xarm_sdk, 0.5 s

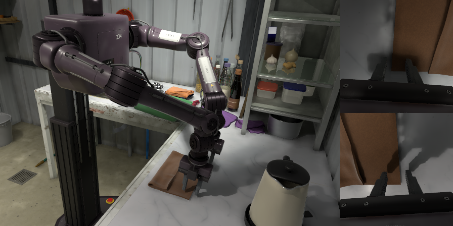R 519 -75 27, -10 0 -99, 99 6 -10, 38. L 507 112 27, -11 -1 -99, -99 -6 11, 38. Camera 753 -802 676, -38 83 -42, 90 44 5
right.set_servo_cartesian([519.4, -74.7, 26.7, -174.1, -0.3, 93.3])
right.set_gripper_position(292)
left.set_servo_cartesian([507.3, 111.6, 26.7, 173.9, 0.0, -86.7])
left.set_gripper_position(292)

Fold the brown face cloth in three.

right.set_servo_cartesian([519.7, -74.3, 15.5, -174.1, -0.3, 93.3])
left.set_servo_cartesian([507.4, 111.4, 15.3, 173.9, 0.0, -86.7])
